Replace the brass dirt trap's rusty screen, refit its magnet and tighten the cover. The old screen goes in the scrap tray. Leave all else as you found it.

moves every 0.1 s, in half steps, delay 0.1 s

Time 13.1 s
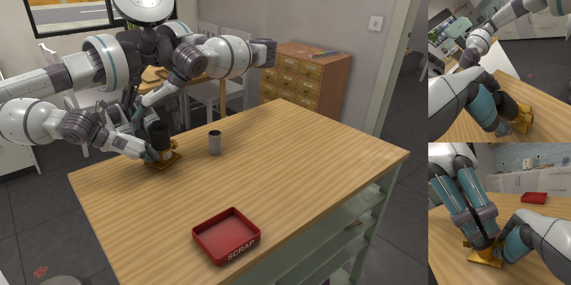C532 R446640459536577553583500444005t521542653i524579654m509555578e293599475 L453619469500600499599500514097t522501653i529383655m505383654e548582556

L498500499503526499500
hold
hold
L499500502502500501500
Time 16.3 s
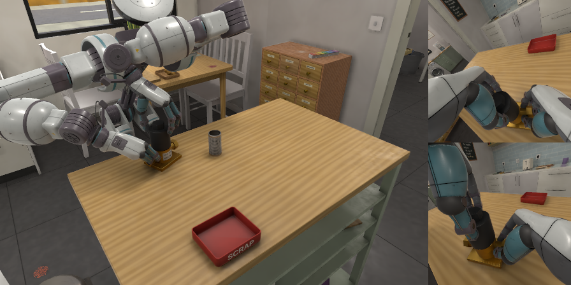C532 R446640459536577553582500443005t522542653i523579655m509555578e293599475 L453618469499600498400499504059t520482653i530402655m505403654e517546539

L500500500504424500500e452492476
L502500501504452500500
L502498501502480501500e487494496
hold
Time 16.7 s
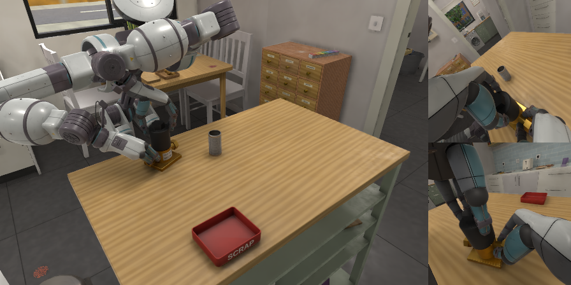C532 R446640459537577553582500443005t522542653i523579655m509555578e293599475 L453618469501600499410500457059t521482653i530402655m505403654e507546533

L502500501502500501500
Lt505461491i499524496
Lt502481497i499512499m500506499
L500500504t500501500i501500500m500501500
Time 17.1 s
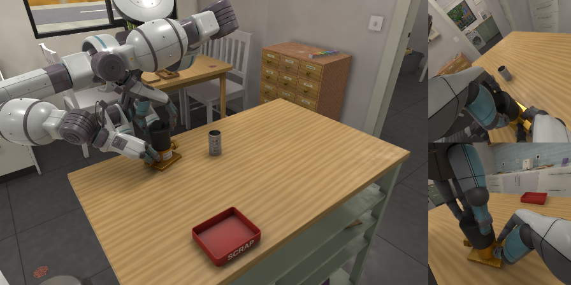C532 R446640459537577553582500443005t522542653i523579655m509555578e293600475 L453618469501600499410501456059t521482653i530401655m505403654e506545533

L499500506i500499500m500499500
Li500499500
L498500504t500499500i500499500m500498500
L498500504t499500500i500498500m500498500
L498500504502516501500t499504500i500495500m500495500
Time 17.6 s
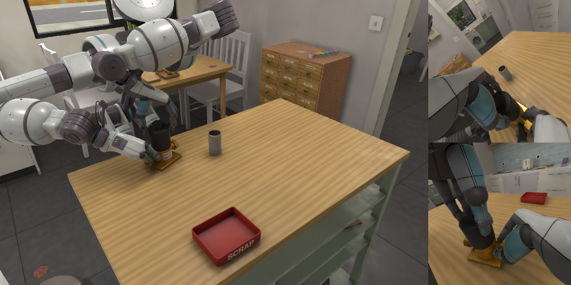C532 R446640459537577553582500443005t522542653i524579654m509555578e293600475 L453618469501600500410500456064t522485653i530400655m505402654e507545533

L499500502500542500500t500507500i500492500m500492500
L500498500499570502500t500509500i500490500m500490500e531484524
L500498500499592502500t500508500i500490500m501489500
L501498503497604501500t500509500i500490500m501489500e561482548
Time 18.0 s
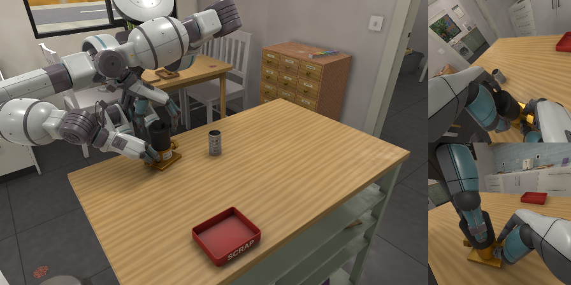C532 R446640459537576553582500443005t522542653i524579654m509555578e293600475 L453618469500600501401500485079t521492653i530391655m505393655e510543536

L501500503497606501500
L502498501497606501500m500497500e585506562
L503500499499606502500i499500500
L502498501499606502500i500502500e595534569
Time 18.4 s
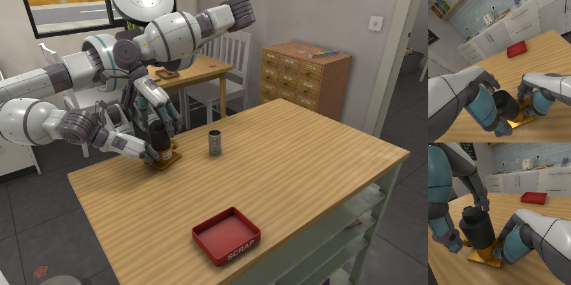C532 R446640459537576553582500443005t522542653i524579654m509555578e293600475 L452618470501600501420500559098t521501653i530382655m506383655e525542547

L502498501498604504500i500502500
L502498501498598504500e582550565
L503502499498588504500e561534557
L503500499498582504500e549534546
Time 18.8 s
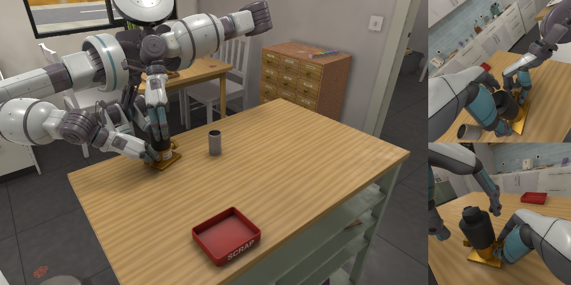C532 R446640459537577553582500443005t522542653i524579654m509555578e293600475 L452618470502600501484499599097t521501653i530383655m506383655e543550561

L503498499498578504500
L503498499500572504500
L504500497500570504500e521560503
L501500498501570503500
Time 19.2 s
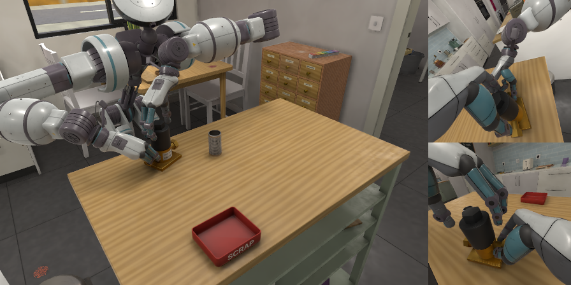C532 R446640459536577553582500443005t522542653i524579654m509555578e293600475 L453618470501600500542499591097t521501653i530383655m506383655e552559567

L501500498501570503500
L499500497501572503500
L498502499502576501500e481568457
L498502499502582501500
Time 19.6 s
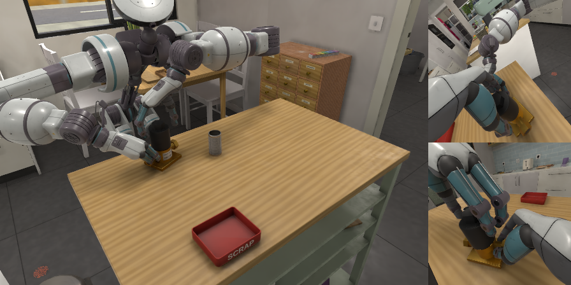C532 R446640459536577553583500444005t522542653i524579654m509555578e293600475 L453618470501600499583500556097t521501653i530384655m506383655e553574564

L498500499502580501500e460536445
L500502500502572501500e458518448
L500498500502554501500
L498500499503526499500
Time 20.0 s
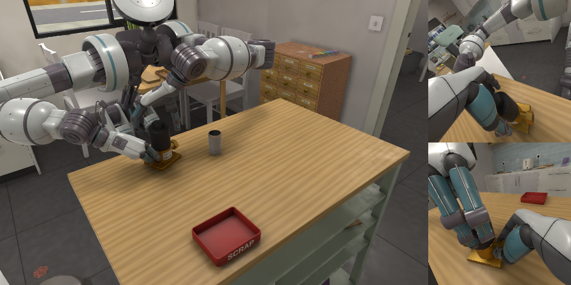C532 R446640459536577553583500444005t522542653i524579654m509555578e293599475 L453618470500600499600500501097t521501653i530384655m506383655e546583554

L498500499503508499500
hold
hold
L501500498500498500500t500498500i500502500m500503500
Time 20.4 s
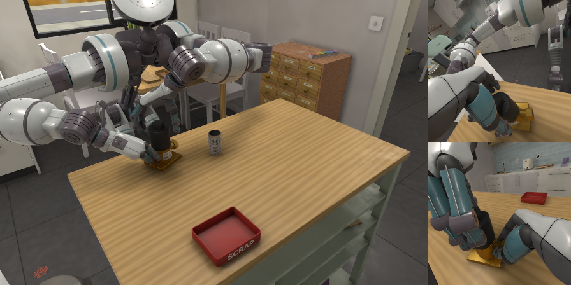C532 R446640459536577553583500444005t522542653i524579654m509555578e293599475 L452618470500600500599500489097t521501653i530384655m506383655e543585550

L504500497500496500500t500494500i500506500m500506500
Rt506534486i507463483 L504500497500496500500t500491500i500509500m500509500
L502500496500494500500t500490500i500510500m500511500
L501498498500478500500t500489500i500510500m500511500e514488516
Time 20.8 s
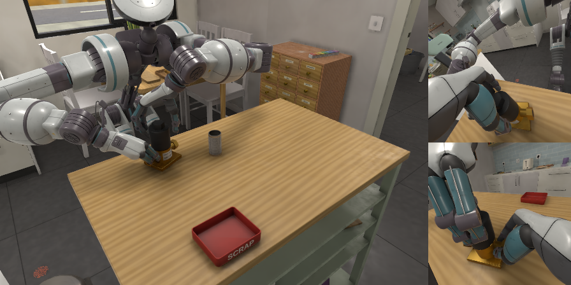C532 R446640459536577553583500444005t522542653i523579654m509555578e293599475 L453618469500600500600500491083t521494653i530391655m506391655e544584551

L500498500500458500500t500490500i500511500m500511500
L502498501500436500500t500491500i500511500m500511500e538462550
L502498501500420500500t500491500i500499500m500499500
L502498501500418500500t500497499i499504499m500502499e531430555
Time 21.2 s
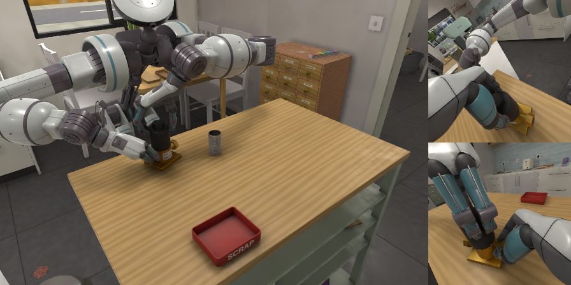C532 R446640459536576553583500444005t522541653i523579654m509555578e293600475 L453618469501600501596499528063t521484654i530400655m506402655e548580556

L502498501499424502500t501482497i499514498m500507498
L500498500497428501500t502468494i499525496m500514497
L502496501497430501500t503463492i499527495m500514497e496412531
L500496500497432501500t503461490i499529494m500516496
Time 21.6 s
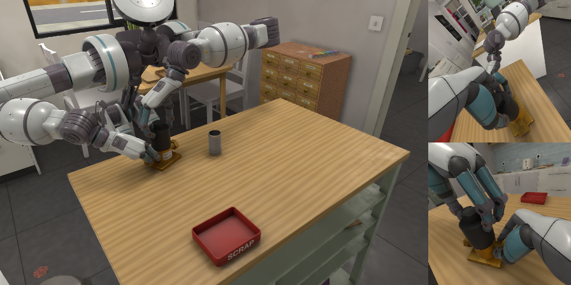C532 R446640459536576553583500444005t522541653i523579654m509555578e293600475 L453618469500600501566499575060t522482653i530401654m506403654e552564566

L500498500498432499500e486456502
L500498500500430500500e491508482
L502498501500422500500t502461490e485526466
L502498501498416499500
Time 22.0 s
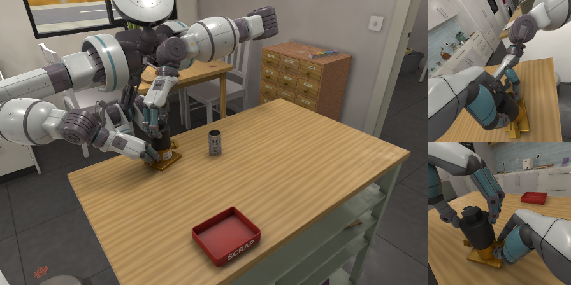C532 R446640459536577553583500444005t522541653i523579654m509555578e293599475 L453618469499600501519499598059t522482653i529401654m505403654e550555567

L500498500499408497500
L498498499501402498500e423442440
L498498499501398498500
L498498499502394496500e406460429
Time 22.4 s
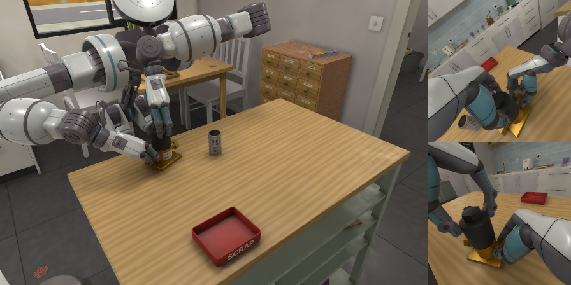C532 R446640459536577553583500444005t522541653i523579654m509555578e293599475 L453618469499600500450499587059t522482653i529402654m505404654e540550556

L500498500504392497500e403472430
L500498500504392497500
L500498500503392499500e418502440
L500500500503392499500
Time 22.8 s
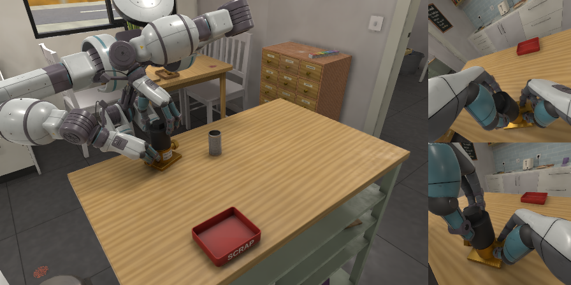C532 R446640459536577553583500444005t522541653i523579654m509555578e293600475 L453618469499600499403499524059t522482653i529402654m505404654e521545542

L500500500503404499500e439504461
L500498500504424500500e451488478
L500498500503452499500
L500498500502480501500
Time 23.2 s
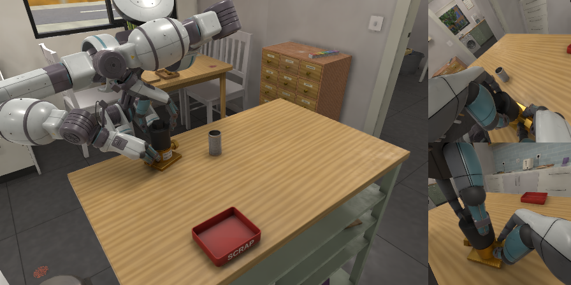C532 R446640459536577553583500444005t523541653i523579654m509555578e293599475 L453618469500600499408500460059t521483653i529402654m505404654e509546534

L500498500502496501500
hold
Lt502462491i500525495m501513497
L499498502t500481498i500512499m501506499
L500498504t500501500i500501500m500501500e498490504
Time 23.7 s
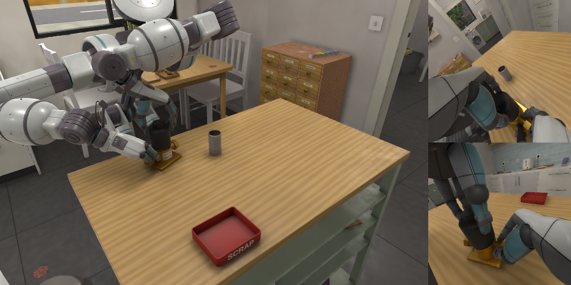C532 R446640459536577553583500444005t522541653i523579654m509555578e293600475 L453618469500600500410500456059t521483653i529402654m505404654e507546533

Li499500500m499500500
L498500504i500499500m500499500
Lt500499500i500499500m500499500
L498500504t499500500i500498500m500498500
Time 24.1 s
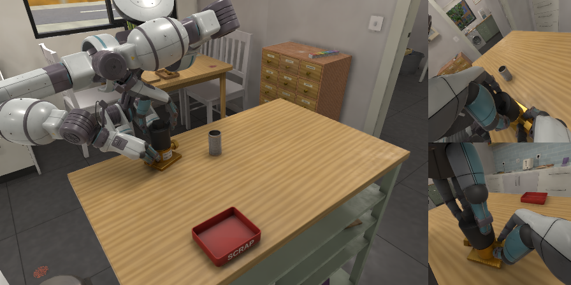C532 R446640459536577553583500444005t522541653i523578654m509555578e293599475 L453618469500600500410500456064t521486653i529401654m505403654e507544533

L499500502500516500500t499504500i500495500m500495500
L500500500500542500500t499507500i500491500m500492500
L499500502500570500500t500509500i500490500m501489500
L501500503497592501500t501508500i500490500m501489500e549482537
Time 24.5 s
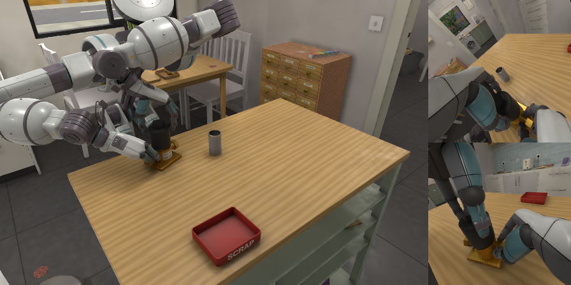C532 R446640459536576553583500444005t522541653i523578654m509555578e293599475 L453618469500600500405500470073t521489653i530395655m505398654e508544535

L502498501497604501500t501508500i500490500m501489500
L502498501497606501500t500506500e573490556
L502500501499606502500t500504500i500497500
L502498501499608502500i500501500e594520568
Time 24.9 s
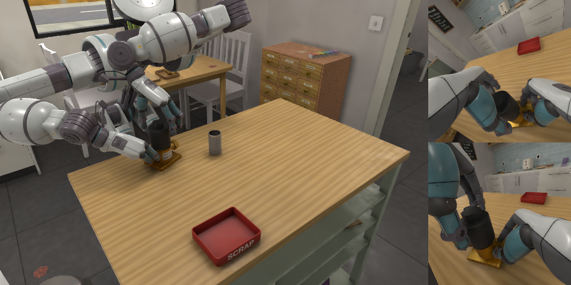C532 R446640459536576553583500443005t522541653i523578654m509555578e293599475 L453618469500600501409500542096t521500653i530382655m506384655e521541544

L502498501497606501500
L502498501496602503500e591544569
L503500499498596504500
L503500499500590504500e566542557
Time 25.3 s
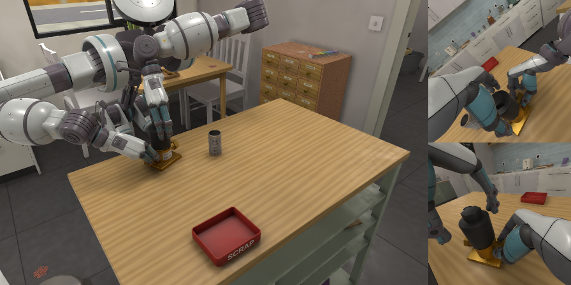C532 R446640459536577553582500443005t522541653i523578654m509555578e293600475 L453618470502600501466500594098t521501653i530383655m506383654e539547558

L503500499500584504500e550536547
L501496498498578504500
L501498498498572504500
L504500497500570504500
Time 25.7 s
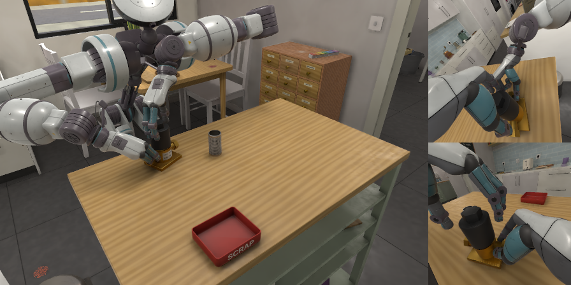C532 R446640459536577553583500444005t522541653i523579654m509555578e293600475 L453618470502600500530499595098t521501653i530383655m506383654e550556567

L503500499501570503500e515564496
L500502500501570503500
L498500499501572503500
L501502498502576501500
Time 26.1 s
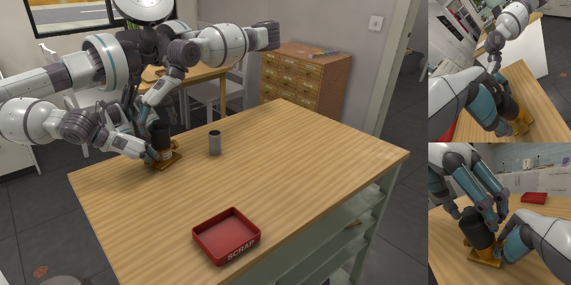C532 R446640459536577553583500444005t522541653i523578654m509555578e293599475 L453617470501600499574500567098t521501653i530383655m506383654e553569566

L501500498502580501500e468560447
L498502499502580501500e462536446
L498502499502574501500e458514448
L498498499502554501500
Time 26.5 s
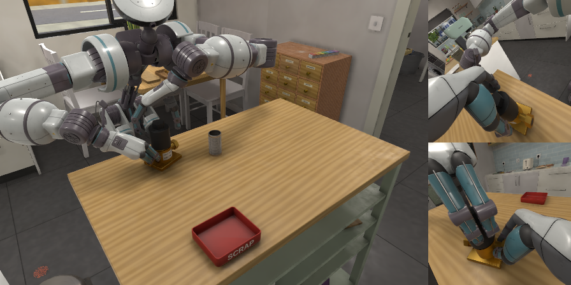C532 R446640459536577553583500444006t522541653i523578654m509555578e293600475 L453618470500600499599500514098t521501653i530383655m506383654e548583556

L498498499503526499500
hold
Rt504534485
hold
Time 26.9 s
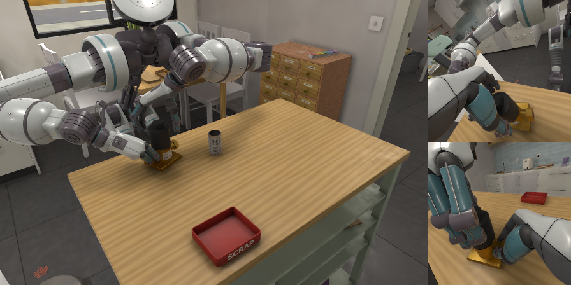C532 R446640459536577553583500444006t522541653i523578654m509555578e293599475 L453618469500600500599500489098t521501653i530383655m506383654e543584550

Lt500497500i500503500m500503500
L501500498500498500500t500494500i500506500m500507500
L502500496t500491500i500509500m500510500
L504500497500496500500t500490500i500510500m500511500
L501500498500488500500t500489500i500511500m500510500
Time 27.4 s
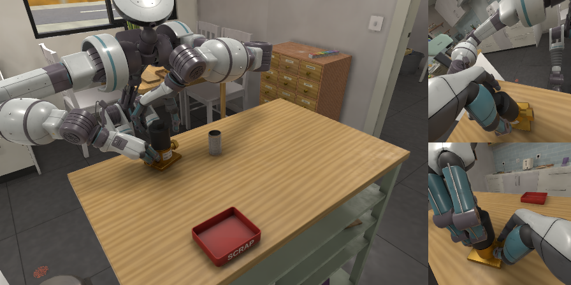C532 R446640459536577553583500443005t522541653i523578654m509555578e293599475 L453618469500600500600500490085t521495653i530389655m506390654e543583550

L500500500500470500500t500490500i500511500m500510500
L502500501500450500500t500490500i500499500m500511500e533478541
L503498499500430500500t500491500i500497500m500503500
L504498500500418500500t500498500i500504500e538440559
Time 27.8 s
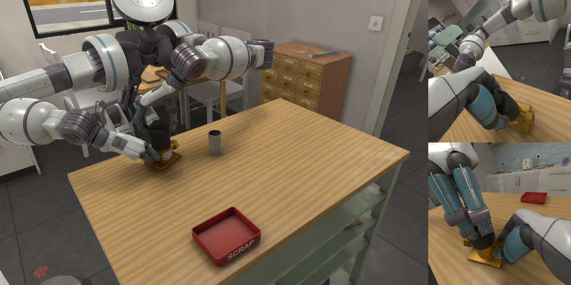C532 R446640459536576553582500443005t522541653i523579654m509555578e293599475 L453618469500600500599499512063t522483653i530398655m506401655e547581555

L502498501499420502500t500484498i500515499m500507498
L499498502497426501500t501470494i500524497m500514497e514418545
L500498500497428501500t502463491i499527495m500516496
L500496500497430501500t503461490i499528495m500517496
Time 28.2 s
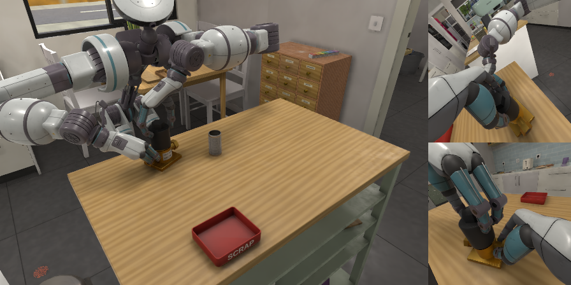C532 R446640459536577553582500443005t522541653i523579654m509555578e293600475 L453618469500600501576499565060t522481653i530400655m506402655e552566565

L500496500498432499500t503461490
L500498500500434500500e488472497
L500498500500428500500e493526474
L503498499500420500500e477518460
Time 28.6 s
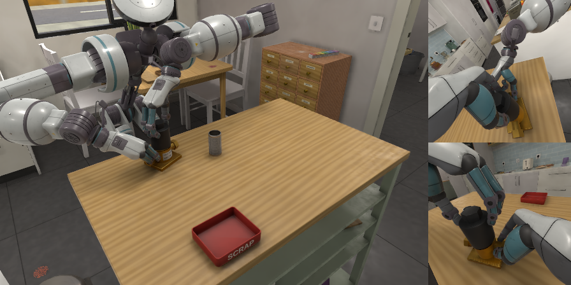C532 R446640459536576553582500443005t522541653i523579654m509555578e293600475 L453618469500600501534499594059t522481653i530401655m506403654e550553568

L501498498501412498500
L498498499501406498500
L498498499501400498500e419444438
L498498499501394498500
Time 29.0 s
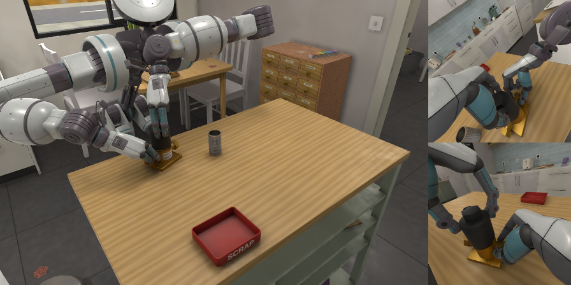C532 R446640459536577553582500443005t522541653i523579654m509555578e293599475 L453618469499600500470499595059t522482654i530401655m506404654e542552559

L498498499502392496500e404464428
L500498500504392497500
L500498500504392497500e409492435
L500500500504392497500
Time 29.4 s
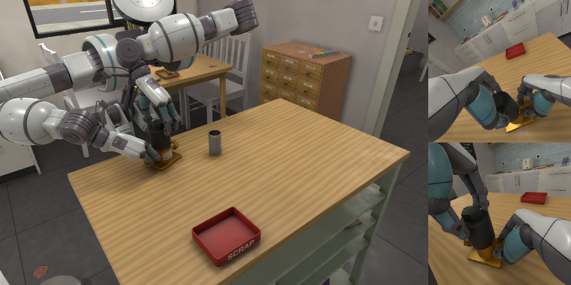C532 R446640459536577553582500443005t522541653i523579654m509555578e293599475 L453618469499600499410499545059t522483654i530402655m506404654e524545544

L500500500503394499500e431512450
L500498500504412500500e444498468
L500498500504434500500e459486484
L502500501502464501500
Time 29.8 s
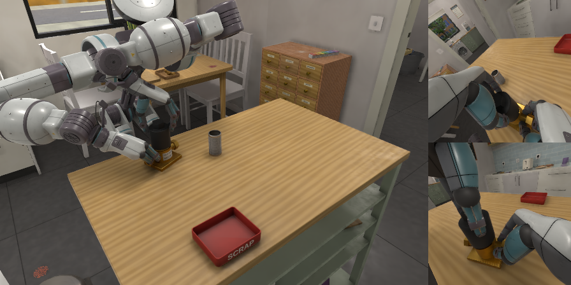C532 R446640459536577553582500443005t522541653i523579654m509555578e293599475 L453617469500600499404500471059t521483653i530402655m506404654e510546534

L502498501502488501500
hold
hold
L499500502t503468494i500518497m501510498
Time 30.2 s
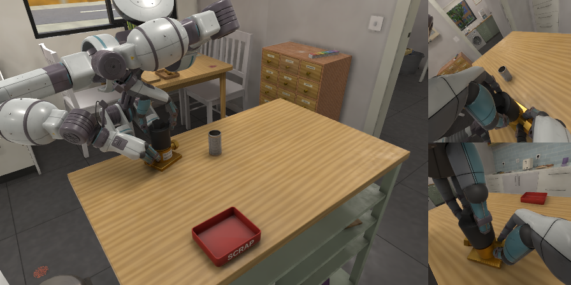C532 R446640459536577553582500443005t522541653i523579654m509555578e293599475 L453617469501600500410500456059t520483653i530402655m506404654e507545533

L498500504t501489499i500506499m500504499
L497498505t500501500i499500500m499500500
Li500499500m500499500
L498500504t499500500i500499500m500499500
L498500504502504501500i500499500m500499500
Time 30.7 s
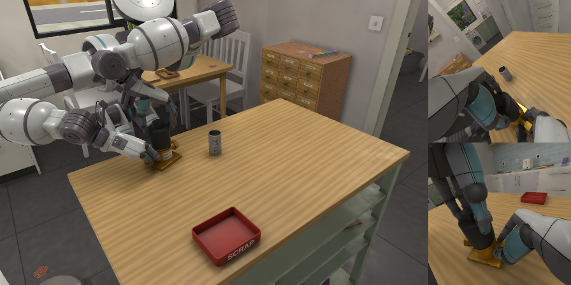C532 R446640459536577553582500443005t522541653i523578654m509555578e293600475 L453617469501600500410500456063t521486654i530401655m505403655e507545533

L498500504502528501500t499501500i500497500m500497500e506486510
L499500502499554502500t499505500i500494500m500494500
L499500502499580502500t500508499i500492500m500491500
L500500500499598502500t501508500i500490500m500489500e554486540
